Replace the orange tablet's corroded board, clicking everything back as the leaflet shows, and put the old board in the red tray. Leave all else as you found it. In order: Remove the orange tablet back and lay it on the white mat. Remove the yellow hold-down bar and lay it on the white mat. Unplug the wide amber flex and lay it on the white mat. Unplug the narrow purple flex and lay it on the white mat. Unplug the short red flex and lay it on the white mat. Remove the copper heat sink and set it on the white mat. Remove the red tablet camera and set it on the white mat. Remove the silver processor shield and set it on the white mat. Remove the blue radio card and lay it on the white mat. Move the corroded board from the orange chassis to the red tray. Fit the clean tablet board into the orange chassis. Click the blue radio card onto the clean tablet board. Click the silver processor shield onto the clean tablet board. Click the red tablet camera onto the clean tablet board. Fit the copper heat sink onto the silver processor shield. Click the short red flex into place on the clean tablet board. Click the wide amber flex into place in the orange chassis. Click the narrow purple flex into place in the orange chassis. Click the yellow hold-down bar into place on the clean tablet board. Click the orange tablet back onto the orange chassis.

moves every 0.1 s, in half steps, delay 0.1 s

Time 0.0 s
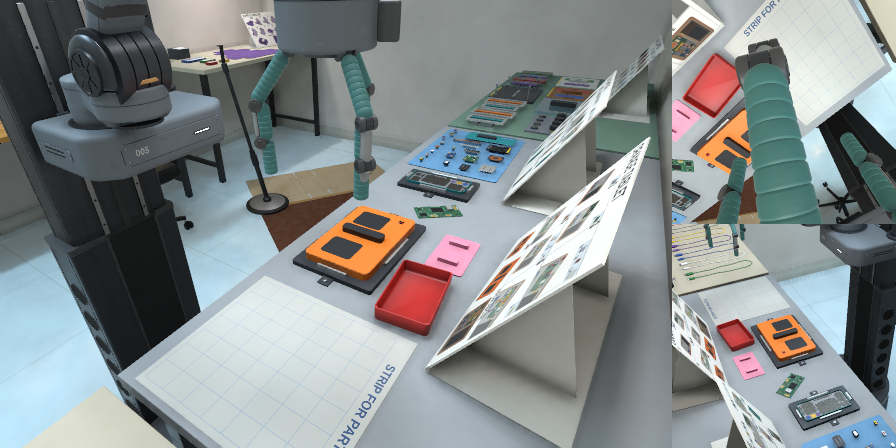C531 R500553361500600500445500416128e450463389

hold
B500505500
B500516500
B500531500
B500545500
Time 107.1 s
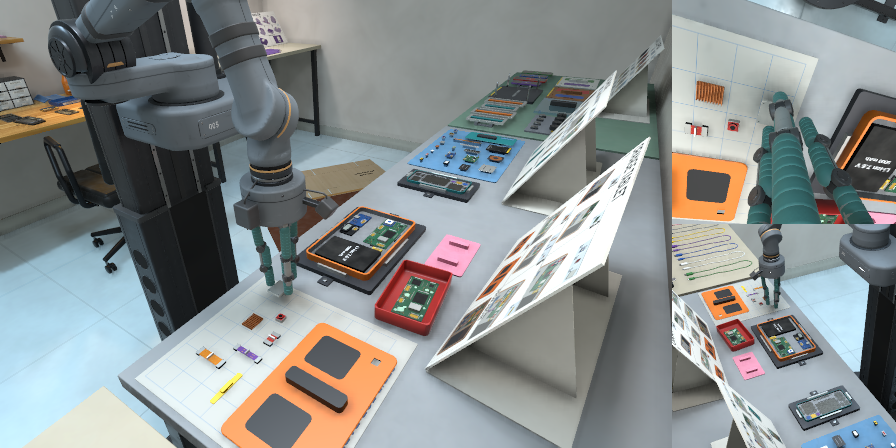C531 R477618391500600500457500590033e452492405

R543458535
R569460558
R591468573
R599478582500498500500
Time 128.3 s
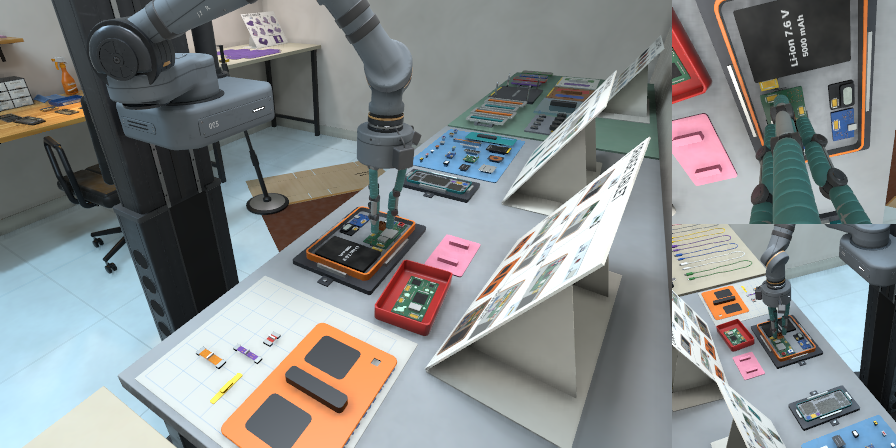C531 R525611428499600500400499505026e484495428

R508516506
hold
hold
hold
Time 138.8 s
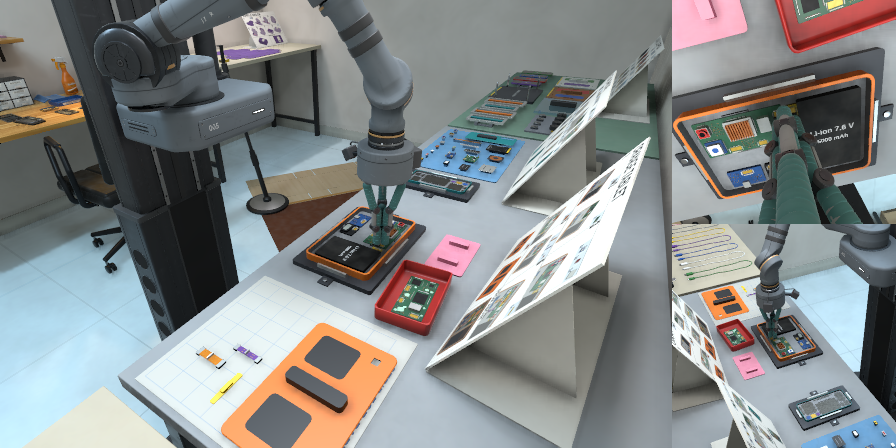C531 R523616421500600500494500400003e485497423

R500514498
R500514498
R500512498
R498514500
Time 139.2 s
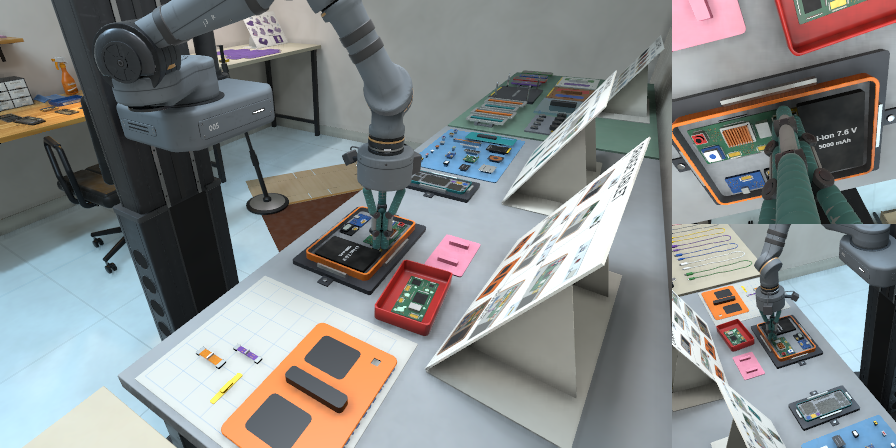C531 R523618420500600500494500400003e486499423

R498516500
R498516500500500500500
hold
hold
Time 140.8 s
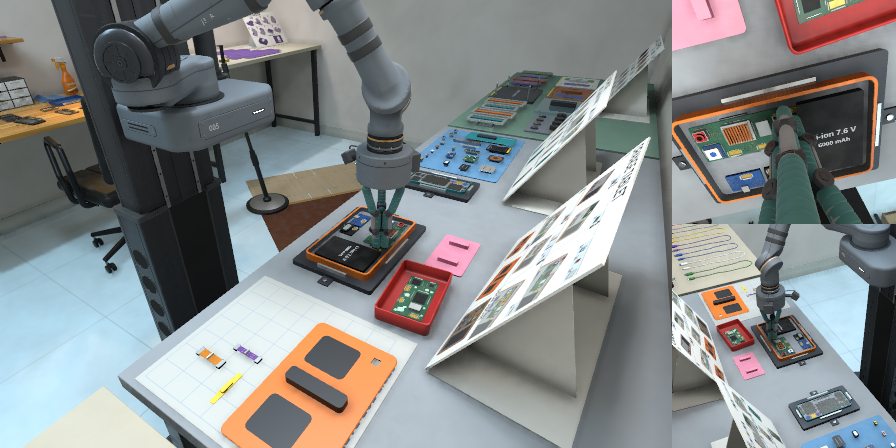C531 R523617420500600500494500400003e486498423

R500488500
R500496500
R500504500
hold
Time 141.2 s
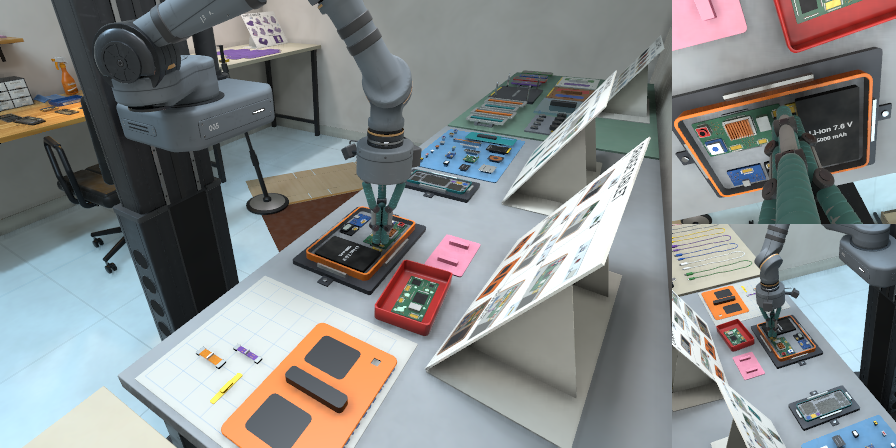C531 R523615420500600500494500400003e485496423

hold
hold
R500508500
R500514500
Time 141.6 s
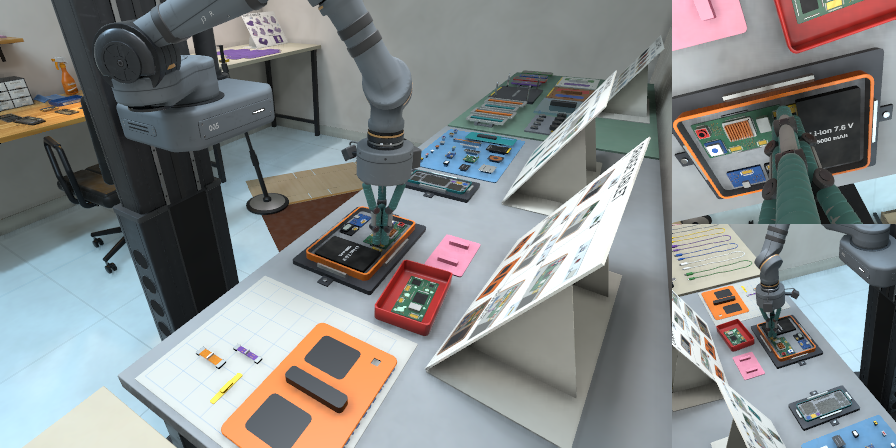C531 R523616420500600500494500400003e485497423

R500516500
R500514500
R498512500
R498516500
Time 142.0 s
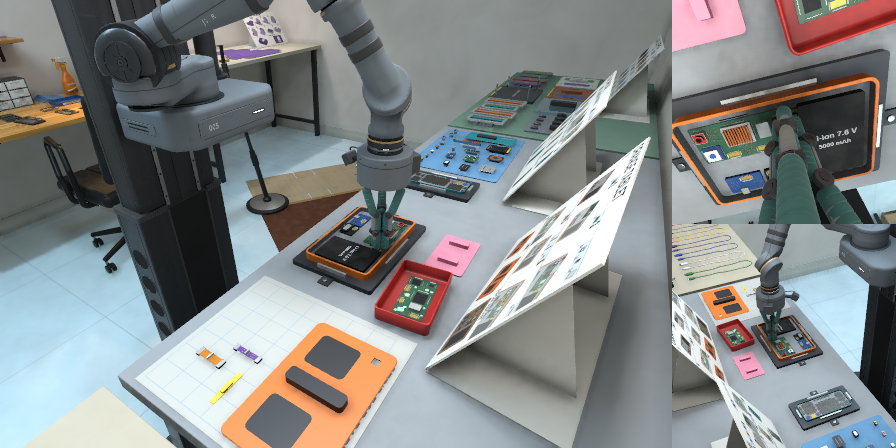C531 R523618420500600500494500400003e486498423

hold
hold
hold
R498510500
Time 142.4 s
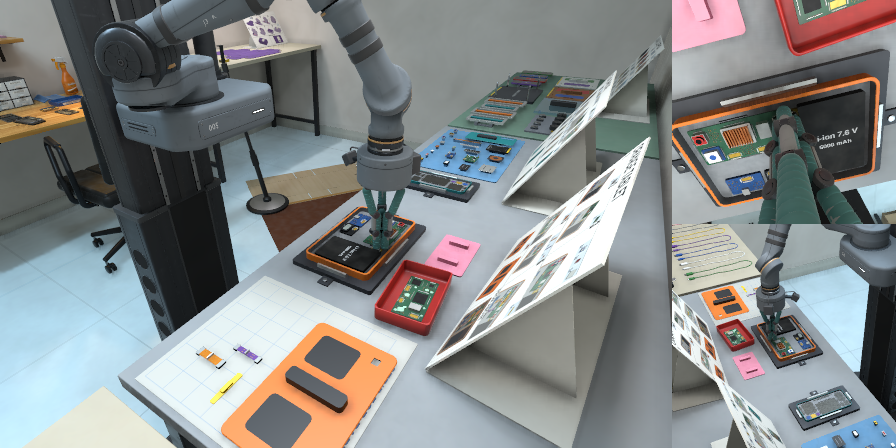C531 R523618420500600499494499400003e487499423

R500504500
R500500500
R500498500
hold
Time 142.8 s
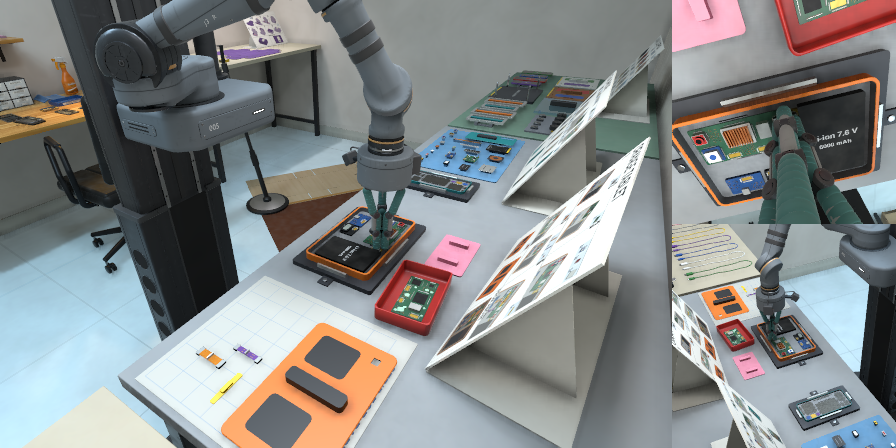C531 R523618420500600500494500400003e486499423

R500500500
R500504500
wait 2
R500498500
R500492500
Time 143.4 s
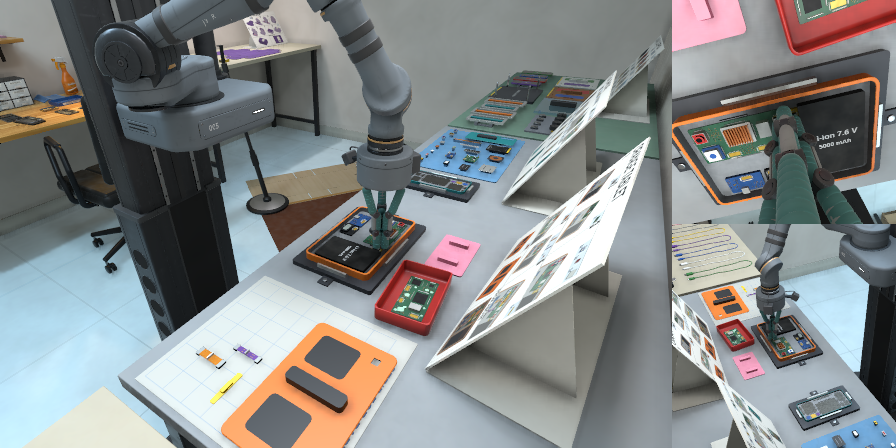C531 R523618420500600500494500400003e486498423

R500488500
R500488500
R500488500
R500490500
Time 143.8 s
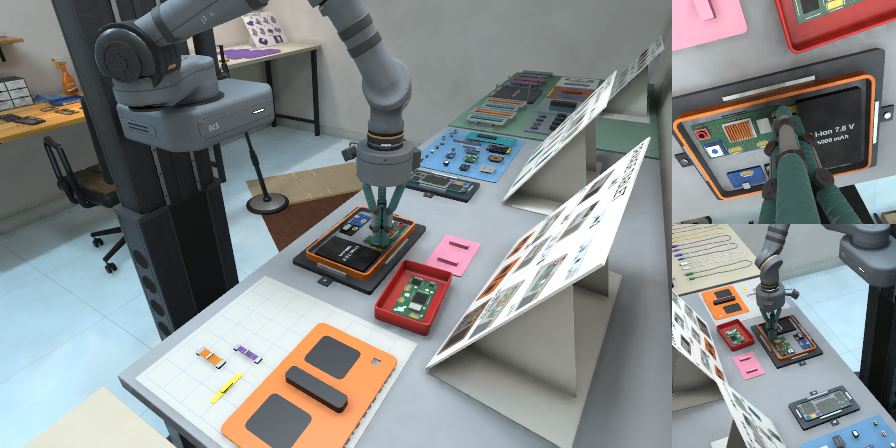C531 R523616420500600500494500400003e485497423

R500498500
R500506500
hold
hold
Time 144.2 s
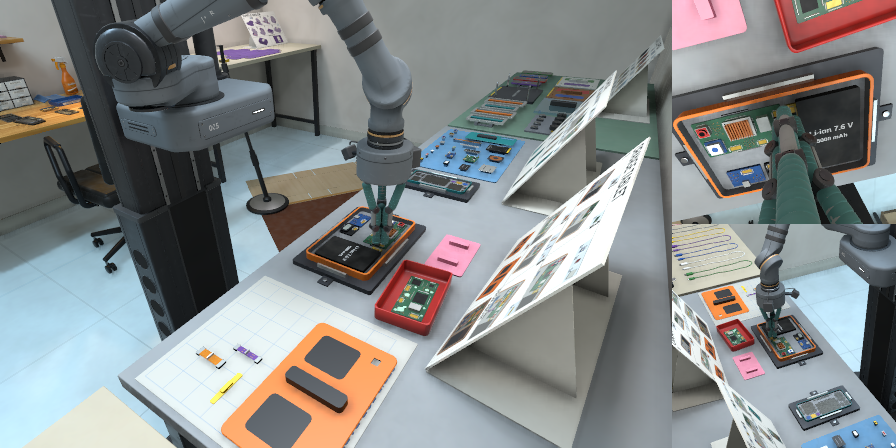C531 R523616420500600500494500400003e485496423

hold
R500508500
R500514500
R500516500
R500514500
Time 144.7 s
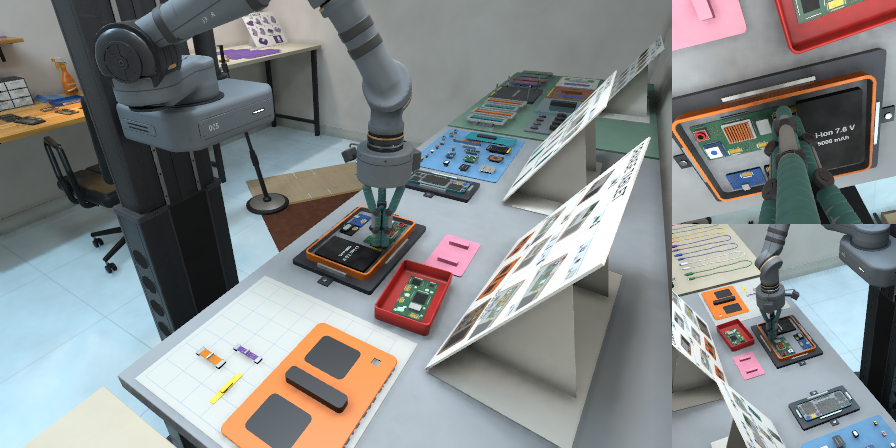C531 R523617420500600500494500400003e486497423

R498512500
R498516500
hold
hold
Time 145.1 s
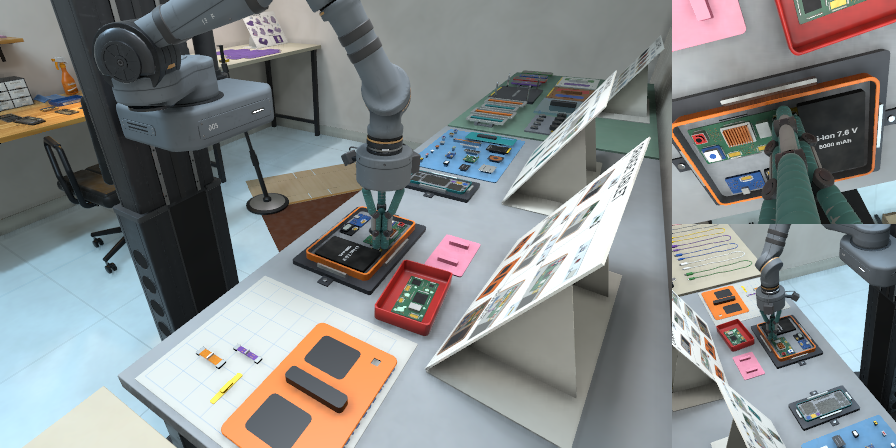C531 R523618420501600500494500400003e486498423

hold
R498516499
R498518499
hold
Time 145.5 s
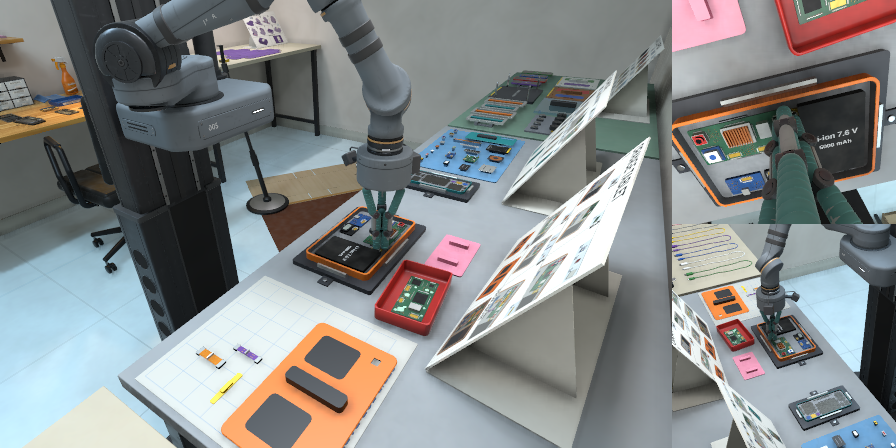C531 R523618420500600499494499400003e487499423

hold
hold
R498520500
hold
R498522499
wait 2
R498512500
R500504500
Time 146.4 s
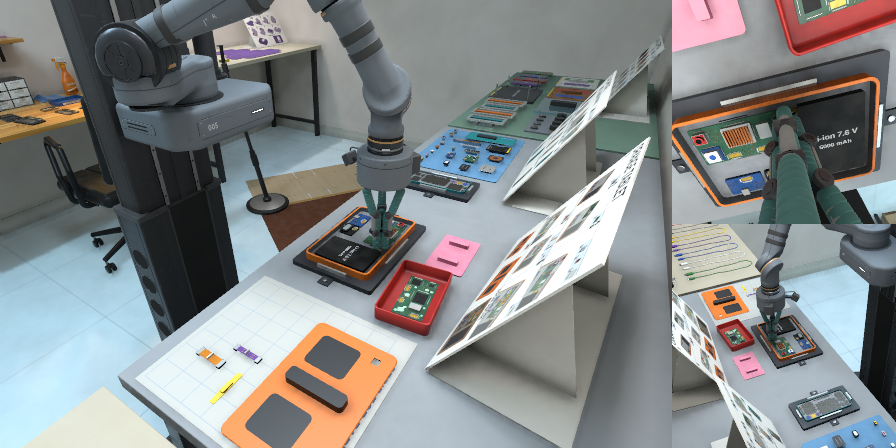C531 R523618420500600499494499400003e487499423

R500500500
R500498500
hold
R500502500
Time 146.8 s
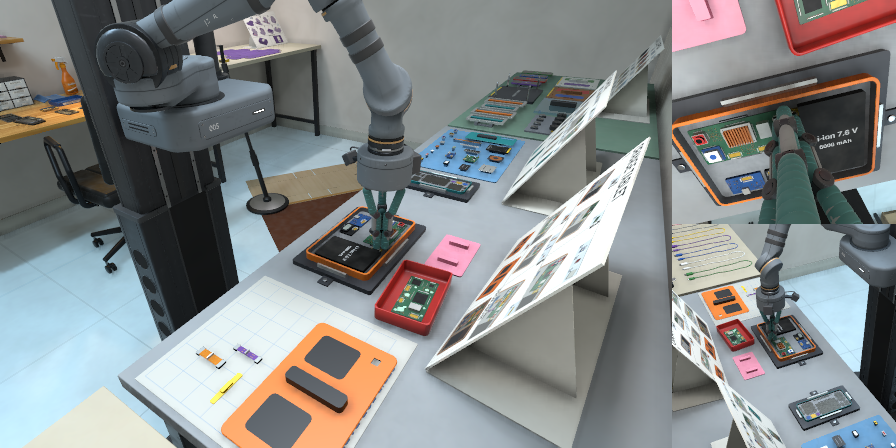C531 R523618420500600500494500400003e486498423

hold
hold
R500498500
R500492500
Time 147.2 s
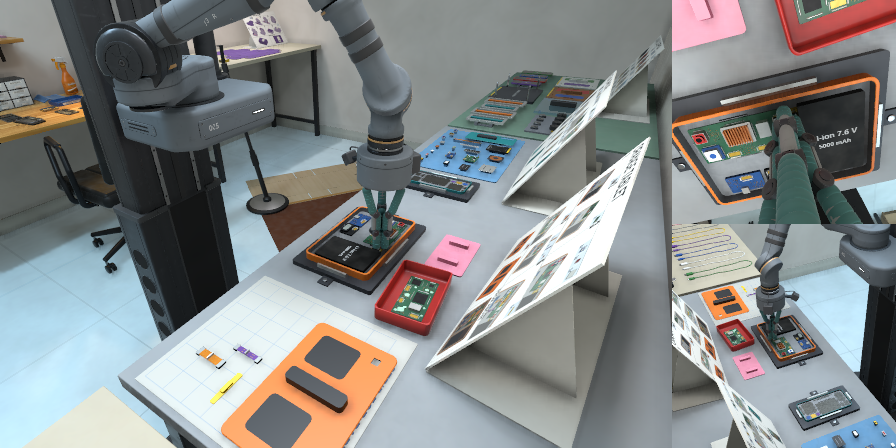C531 R523618420500600500494500400003e486498423

R500488500
R500488500
R500488500
R500490500
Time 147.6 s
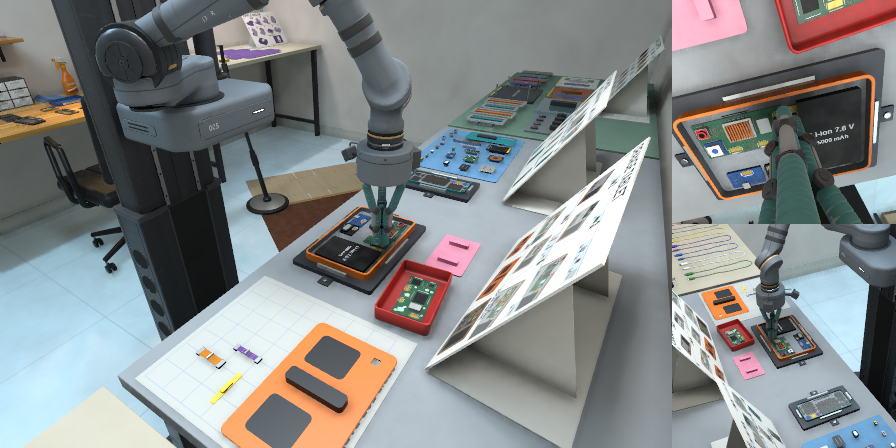C531 R523616420500600500494500400003e486497423

R500498500
R500506500
R500508500
hold
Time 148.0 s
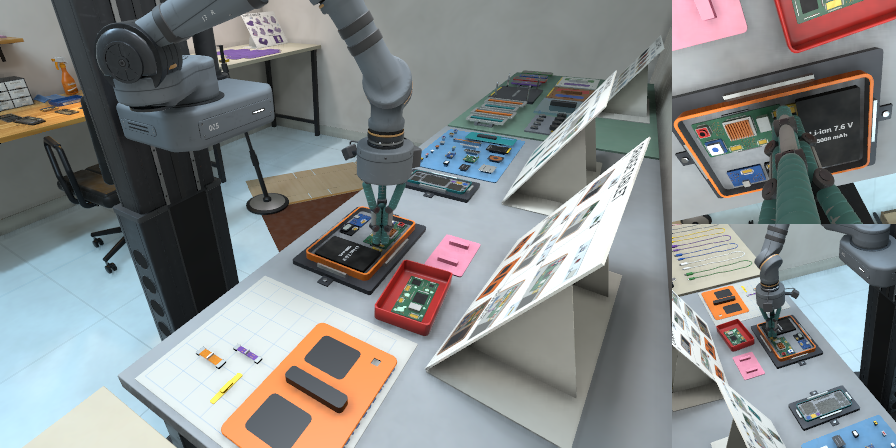C531 R523616420500600500494500400003e486496423

hold
hold
R500506502
R500512502
R500516500
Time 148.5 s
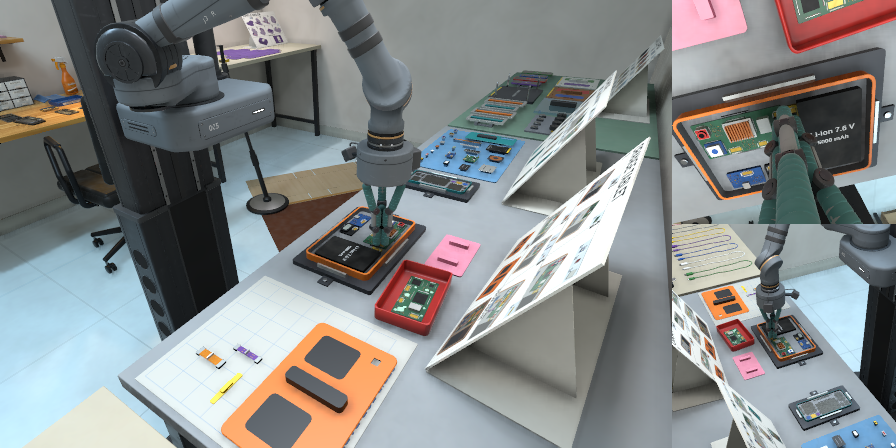C531 R523617421500600500494500400003e486497423

R500514500
R498512500
R498516500
hold
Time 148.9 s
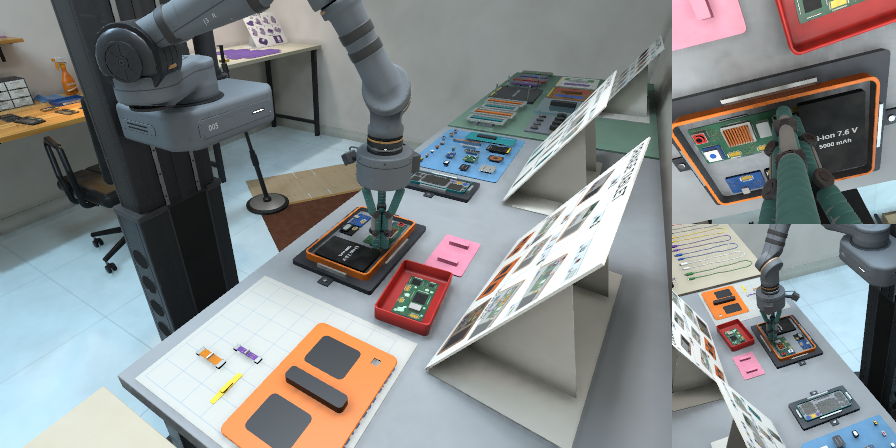C531 R523618420501600500494500400003e487498423

hold
hold
R498516500
Re498518499
